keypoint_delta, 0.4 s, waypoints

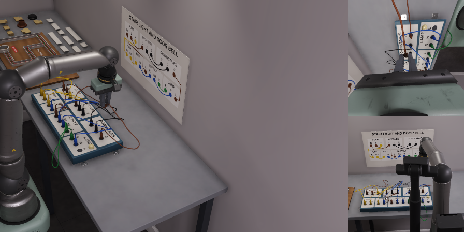R -191 967 1374, -8 99 11, -80 0 -60, 12. Base. Camera 1168, 5 59 80, 100 -9 0

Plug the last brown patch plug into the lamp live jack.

R428508499519502458542502465 B500500500
